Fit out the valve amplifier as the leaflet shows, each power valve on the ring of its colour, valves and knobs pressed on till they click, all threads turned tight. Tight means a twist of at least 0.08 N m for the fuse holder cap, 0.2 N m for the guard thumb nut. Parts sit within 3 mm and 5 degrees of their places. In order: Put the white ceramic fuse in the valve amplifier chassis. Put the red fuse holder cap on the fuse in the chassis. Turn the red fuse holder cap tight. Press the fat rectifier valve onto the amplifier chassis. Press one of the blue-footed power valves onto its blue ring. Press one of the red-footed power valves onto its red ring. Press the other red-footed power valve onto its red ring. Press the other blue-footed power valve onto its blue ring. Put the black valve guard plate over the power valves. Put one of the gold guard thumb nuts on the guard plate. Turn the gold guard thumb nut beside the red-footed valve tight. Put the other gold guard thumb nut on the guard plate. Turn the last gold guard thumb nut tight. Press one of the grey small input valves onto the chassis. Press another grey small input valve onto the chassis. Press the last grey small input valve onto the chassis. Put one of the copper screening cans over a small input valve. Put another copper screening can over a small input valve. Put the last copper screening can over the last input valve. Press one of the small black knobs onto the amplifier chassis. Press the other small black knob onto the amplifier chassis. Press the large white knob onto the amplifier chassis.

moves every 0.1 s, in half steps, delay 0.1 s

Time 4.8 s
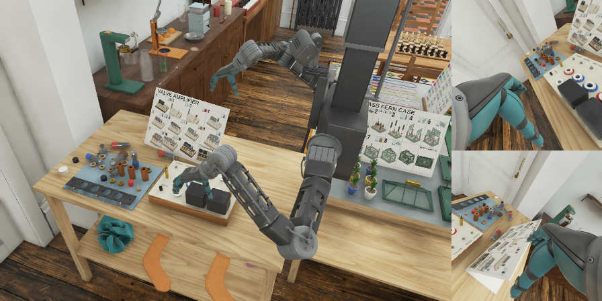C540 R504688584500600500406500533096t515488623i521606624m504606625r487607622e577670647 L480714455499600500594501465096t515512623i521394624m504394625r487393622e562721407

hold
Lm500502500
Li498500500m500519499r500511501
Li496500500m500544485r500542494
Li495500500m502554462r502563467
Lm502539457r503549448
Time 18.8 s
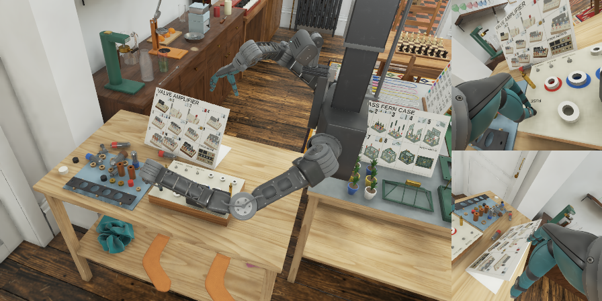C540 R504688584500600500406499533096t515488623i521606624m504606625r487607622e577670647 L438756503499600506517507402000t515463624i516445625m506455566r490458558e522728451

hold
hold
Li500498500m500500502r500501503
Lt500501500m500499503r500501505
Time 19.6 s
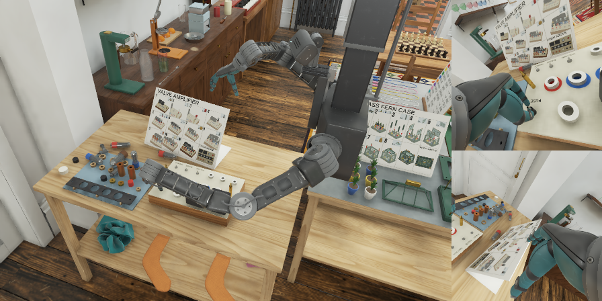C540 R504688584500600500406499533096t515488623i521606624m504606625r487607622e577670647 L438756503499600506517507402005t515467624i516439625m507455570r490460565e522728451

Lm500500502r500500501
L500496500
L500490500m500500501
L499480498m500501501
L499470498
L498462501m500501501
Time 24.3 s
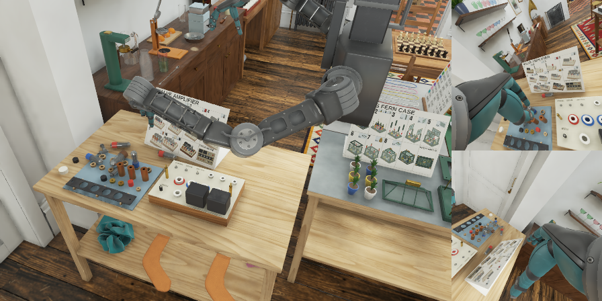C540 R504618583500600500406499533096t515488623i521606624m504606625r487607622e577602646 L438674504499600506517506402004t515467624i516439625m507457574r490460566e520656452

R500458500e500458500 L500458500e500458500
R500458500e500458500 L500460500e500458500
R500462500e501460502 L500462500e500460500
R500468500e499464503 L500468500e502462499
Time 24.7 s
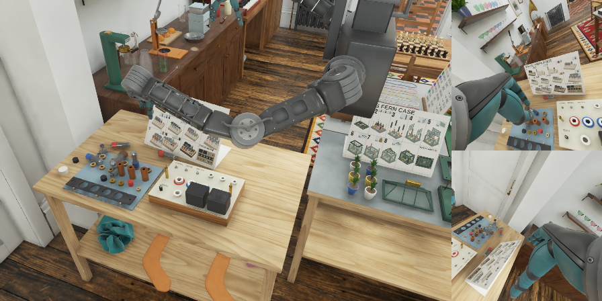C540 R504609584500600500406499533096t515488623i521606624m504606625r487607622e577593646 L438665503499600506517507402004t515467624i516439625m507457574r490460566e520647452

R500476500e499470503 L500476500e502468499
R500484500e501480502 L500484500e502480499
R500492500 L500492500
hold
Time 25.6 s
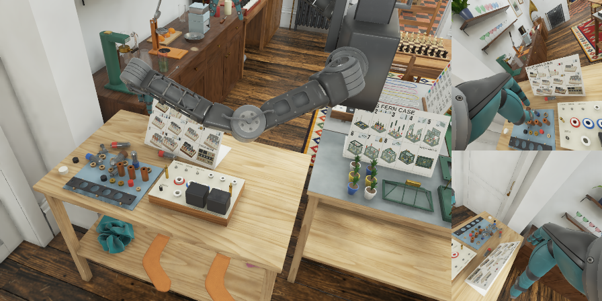C540 R504605584500600500406500533096t515488623i521606624m504606625r487607622e577587647 L438660503499600506517506402004t515467624i516439625m507457574r490460566e520640451

B504500507
B508500514
B512500522
B516500529
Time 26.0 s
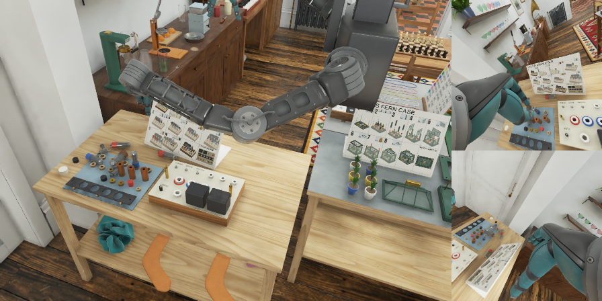C540 R501605581500600500405500531096t515488623i521606624m504606625r487607622e573587646 L437660499499600506519507402004t515467624i516439625m507457574r490460566e520640450

R500500500 B520499535
B524498542
B529498548
B533496554
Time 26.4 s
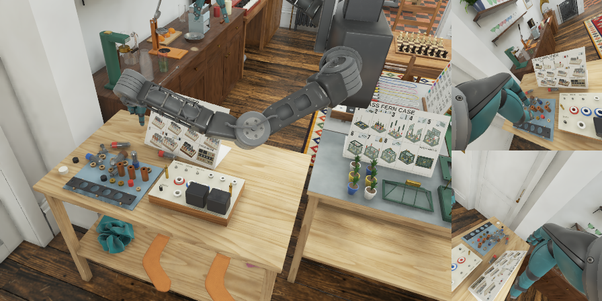C540 R488605571500600500402500520096t515488623i521606624m504606625r487607622e555587644 L434660483498600506530507405004t515467624i516439625m507457574r490460566e522640443

B537494559
L501500502499500498500 B541492564
B544489569
B548486573
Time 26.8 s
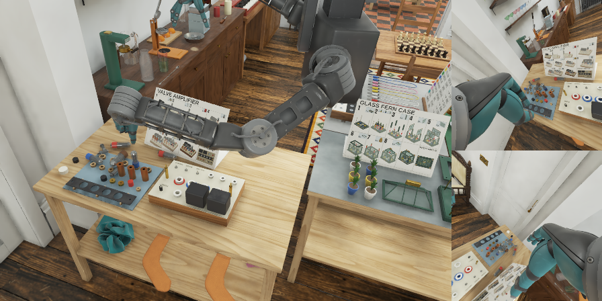C540 R469605554500600500400500503096t515488623i521606624m504606625r487607622e524587638 L431660457498600505546506412004t515467624i516439625m507457574r490460566e525640434

L499502503500500500500 B551482577
B553478580
B553474583
B554470585
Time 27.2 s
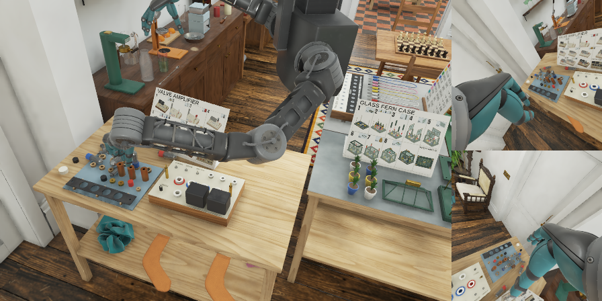C540 R449605533500600500402500480096t515488623i521606624m504606625r487607622e484587626 L433660430496600505565506424004t515467624i516439625m507457574r490460566e530640428

B554466586
B553461587
B550457588
B547455588
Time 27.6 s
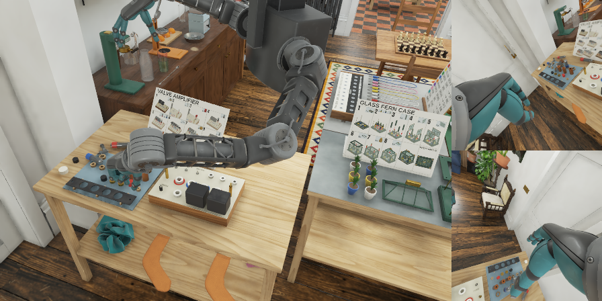C540 R432605510500600500410500456096t515488623i521606624m504606625r487607622e443587609 L443660407495600504582506443004t515467624i516439625m507457574r490460566e537640429

B543453587
B539452586
B535451584
B530451582
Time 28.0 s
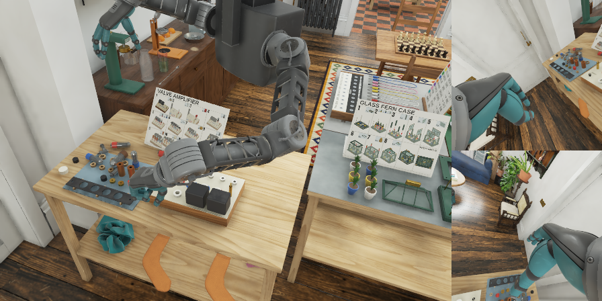C540 R424605491500600500424500435096t515488623i521606624m504606625r487607622e409587589 L460660394494600502594506465004t515467624i516439625m507457574r490460566e545640438

B526452579
B521454575
B517457571
B514460566
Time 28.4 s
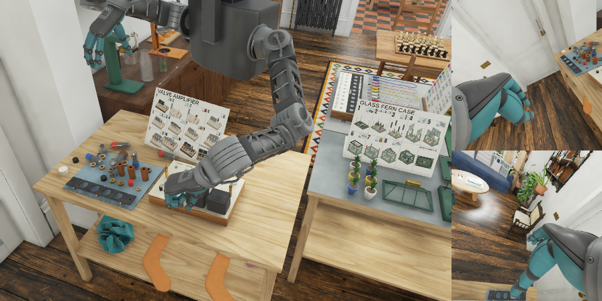C540 R423605478500600500441500419096t515488623i521606624m504606625r487607622e386587569 L480660392494600501599506487004t515467624i516439625m507457574r490460566e553640453

B510463562
B507467556
B505471551
B504475545
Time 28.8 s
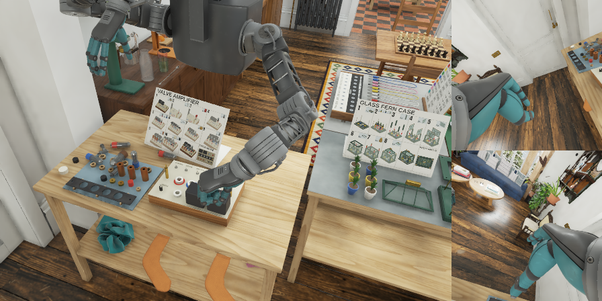C540 R427605471500600500456500410096t515488623i521606624m504606625r487607622e374587553 L499660396494600500600506505004t515467624i516439625m507457574r490460566e560640469

B502479539
B501483532
B501487525
B500490518
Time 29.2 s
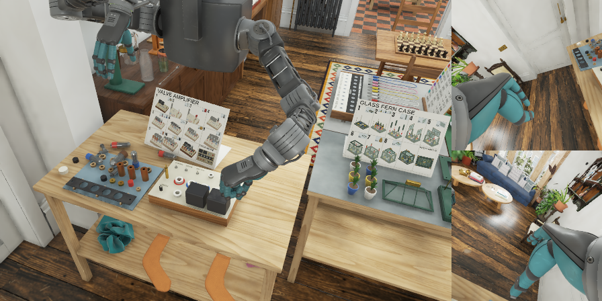C540 R432605468500600500466500406096t515488623i521606624m504606625r487607622e370587542 L511660401494600499599506516004t515467624i516439625m507457574r490460566e564640481

B500494511
hold
L501498497
hold
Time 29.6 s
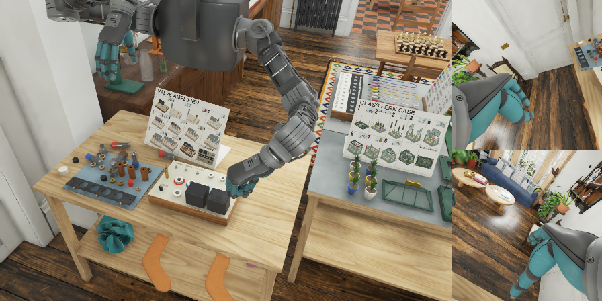C540 R433605467500600499468499405096t515488623i521606624m504606625r487607622e369587539 L514660402494600499598506518004t515467624i516439625m507457574r490460566e565640485

hold
hold
hold
hold
Rr500498500
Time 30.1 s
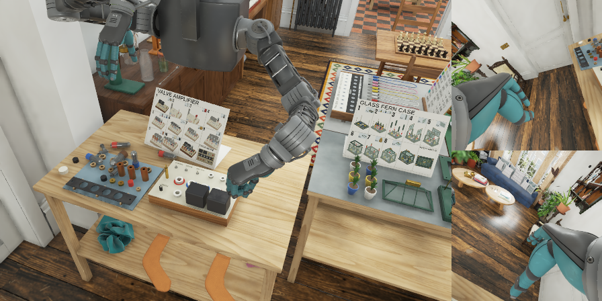C540 R433605467500600500468500405096t515488623i521606624m504606625r487607622e369587539 L514660402494600499598506518004t515467624i516439625m507457574r490460566e565640485

Ri501500500m501500500r500475500
Ri502500500m502500500r501445484
Ri502500500r502442458
Rr502465447
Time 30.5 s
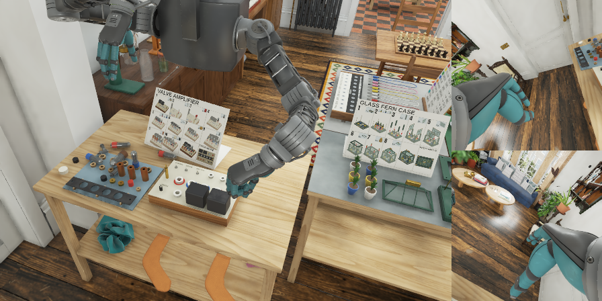C540 R433605467500600500468500405096t515488623i523605624m505606625r488561613e369587539 L514660402494600499598506518004t515467624i516439625m507457574r490460566e565640485

Rr501491466
Rr501499486
Rr501500496
R500502500500502500500t500506501i500491501m500493500
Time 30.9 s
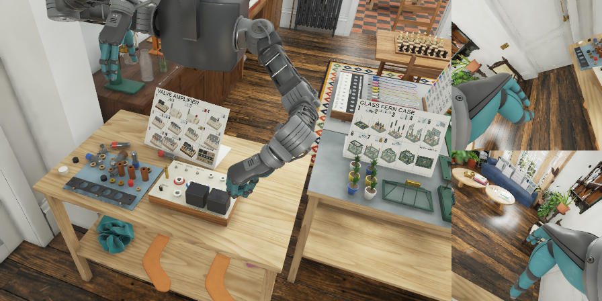C540 R433605467500600500468499405096t515488623i523606624m506606625r490540568e369587539 L514660402494600499598506518004t515467624i516439625m507457574r490460566e565640485

R498510504500508500500t500512501i500485501m500488500r500500499
R495524508500516500500t500513501i501487500m500488500
R492542514500530500500t500513500i501489500m500488500e499496503
R490556518500542500500t500513500i500488500m500488500e502482508
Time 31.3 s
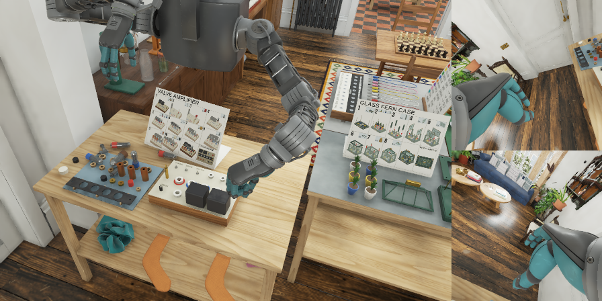C540 R432608468500600499460499408076t515501624i524590625m506594625r490540566e369587539 L514660402494600499598506518004t515467624i516439625m507457574r490460566e565640485

R486570524500552500500t500513500i500488500m500488500e507466512
R484582528500560500500t500512500i500488500m500488500e516456511
R483588531501564502500t500510500i500495500m501488500e527452507
R483588531501564502500t500508500i500495500m501495500e536452502
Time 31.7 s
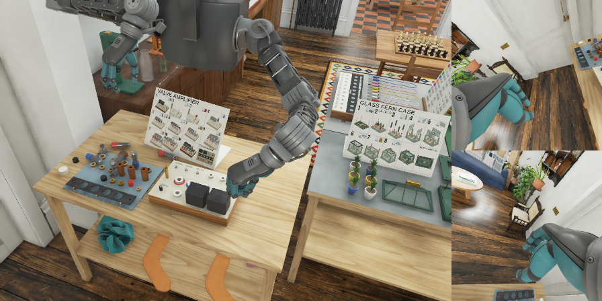C540 R429624473500600499428499430045t515516624i524575625m506578625r490540566e370581541 L514660402494600499598506518004t515467624i516439625m507457574r490460566e565640485

R482586529500564500500t500502500i500496500m500495500e539462495
R482586529500564500500t500503500e541472490
R482586529500564500500t501511498i499494499m500493498r500500499e537492480
R482586529500564500500t500501500i500499500m500499500r500499500e526514473
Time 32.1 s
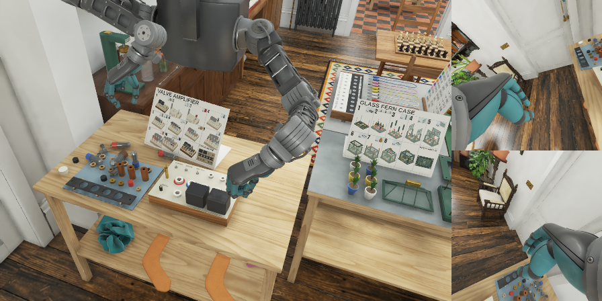C540 R425642480499600500405499470033t515522624i524570625m506571625r490540566e378573540 L514660402494600499598506518004t515467624i516439625m507457574r490460566e565640485

R482588529500564500500t500498500i500501500r500500501
R482588529500564500500r500500501
R482588529500564500500
R483588531500564500500
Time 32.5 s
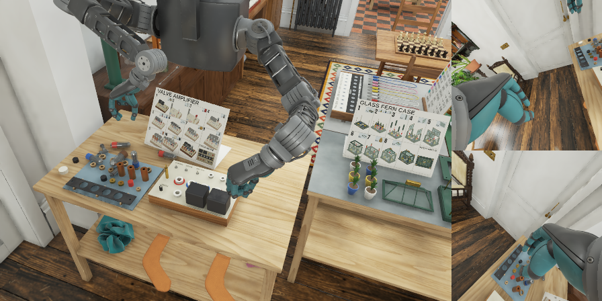C540 R422661486500600500401500516032t515523624i524570625m506570625r490540567e381579534 L514660402494600499598506518004t515467624i516439625m507457574r490460566e565640485

R482588529500564500500
R482588529500564500500
R481588530500564500500e488550488
R482586529500564500500e480560493
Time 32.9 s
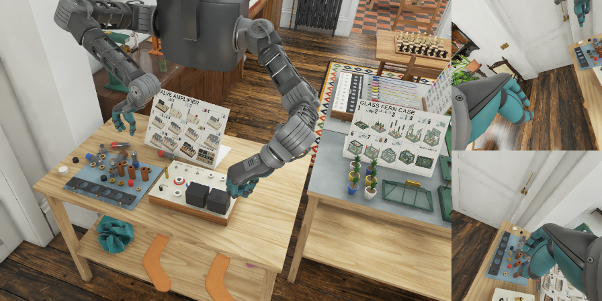C540 R418679492500600500419500559032t515523624i524570625m506570625r490540567e380590530 L514660402494600499598506518004t515467624i516439625m507457574r490460566e565640485

R482586529500564500500e471568498
R481588530502564499500
R481588530500562500500
R482588532500562500500
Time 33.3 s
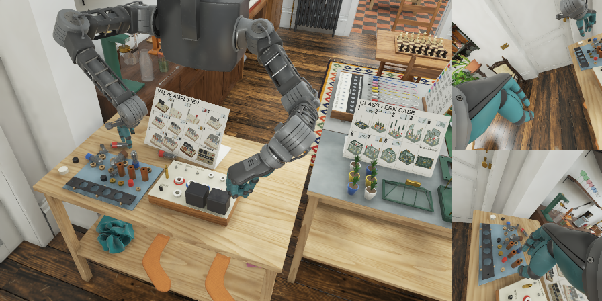C540 R414698498500600501455499589033t515523624i524570625m506570625r490540567e375603529 L514660402494600499598506518004t515467624i516439625m507457574r490460566e565640485

R482588532500564500500
R482588529500564500500
R482586529500564500500
R481588530499564498500
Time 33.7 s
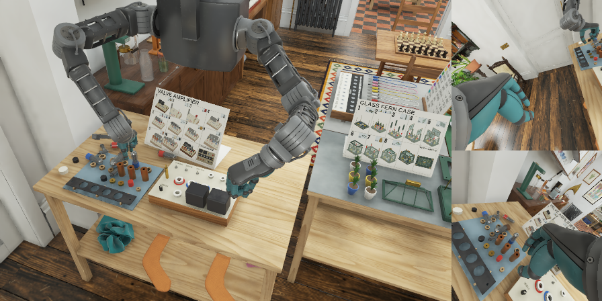C540 R411716504500600501499499600033t515523624i524570625m506570625r490540567e369616532 L514660402494600499598506518004t515467624i516439625m507457574r490460566e565640485

R481588530497564499500e460564542
R481588530498562501500e464564545
R482588532500562500500
R481586530500564500500
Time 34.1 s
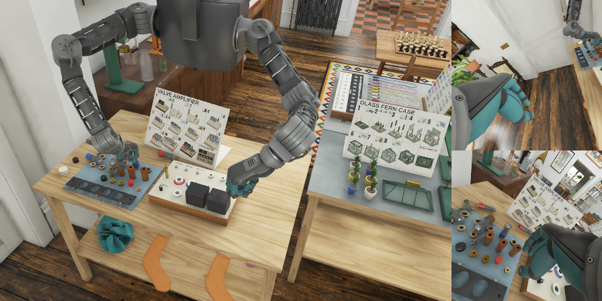C540 R407735511500600501544500590033t515523624i524570625m506570625r490540567e361629540 L514660402494600499598506518004t515467624i516439625m507457574r490460566e565640485

R481586530498564501500
R482584529497560499500
R486576527497554499500
R487562522500546500500
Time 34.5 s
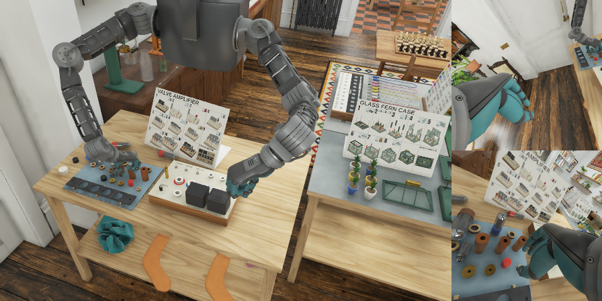C540 R403753517500600500579500561033t515523624i524570625m506570625r490540567e356639550 L514660402494600499598506518004t515467624i516439625m507457574r490460566e565640485

R490544515500534500500
R494528510497522499500
R496514505
R498504501500502500500
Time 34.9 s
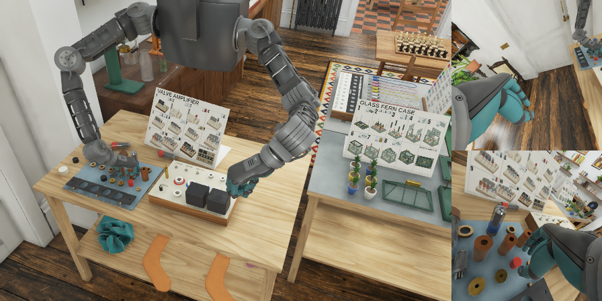C540 R401761520500600500591500542033t515523624i524570625m506570625r490540567e354645556 L514660402494600499598506518004t515467624i516439625m507457574r490460566e565640485

hold
hold
R502504503
R502512503
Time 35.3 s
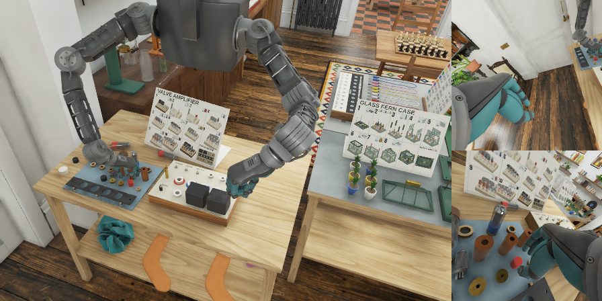C540 R401761520500600500591500542033t515523624i524570625m506570625r490540567e354645557 L514660402494600499598506518004t515467624i516439625m507457574r490460566e565640485

R502522503
R502528503497500499500
R502530503
R500530504
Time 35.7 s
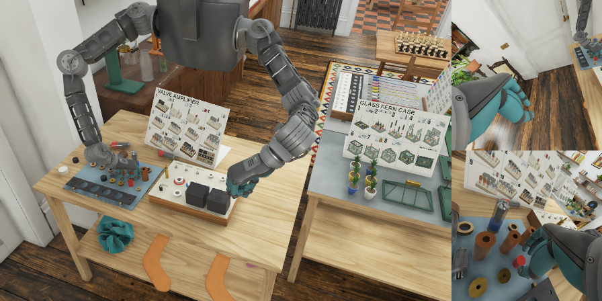C540 R402766521500600499591500542033t515523624i524570625m506570625r490540567e355648556 L514660402494600499598506518004t515467624i516439625m507457574r490460566e565640485

R500524500
R500516500
hold
hold
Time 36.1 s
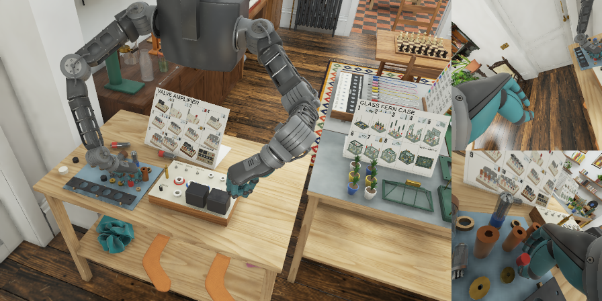C540 R402771521500600499591500542033t515523624i524570625m506570625r490540567e358652556 L514660402494600499598506518004t515467624i516439625m507457574r490460566e565640485

hold
Rt500505500i500496500m500495500
hold
Ri500496500m500495500
Rt500503500i500496500m500495500
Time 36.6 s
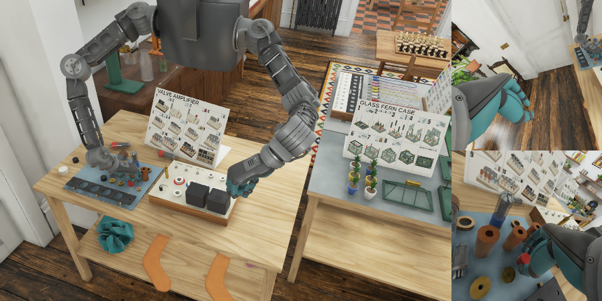C540 R402771521500600499591500542024t515527624i524567625m506566625r490540567e358652556 L514660402494600499598506518004t515467624i516439625m507457574r490460566e565640485

Rt500503500i500496500m500495500
Rt500503500i500495500m500495500
Rt500499500i500495500m500499500
Rt500507498i499497499m500497498r500500499
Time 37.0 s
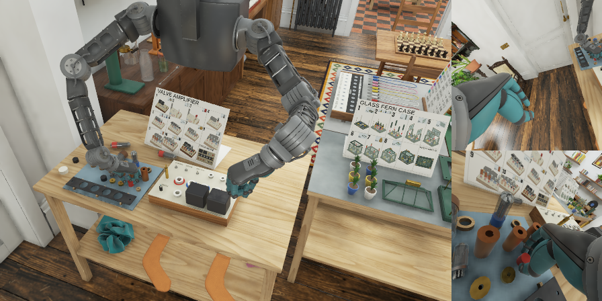C540 R402771521500600499591500542019t515528625i524563626m506561626r490540567e358652556 L514660402494600499598506518004t515467624i516439625m507457574r490460566e565640485

Rt501516496i499495498m500493497r500500497
Rt501516495
Rt501514496i499494498r500500497
Rt501514496i499492498m499492497r500500497
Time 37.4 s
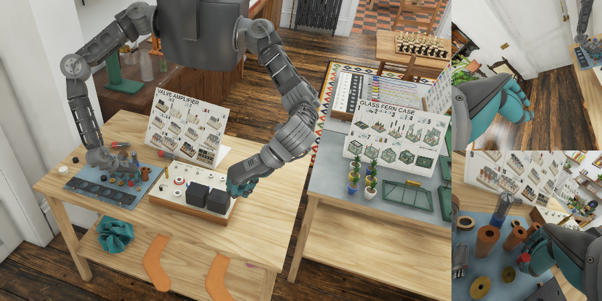C540 R402771521500600499591500542017t515530624i524563625m507561625r490540564e358652556 L514660402494600499598506518004t515467624i516439625m507457574r490460566e565640485

Rt501514496r500500497
Rt501515496r500500497
hold
R500498500i498492497r500501497
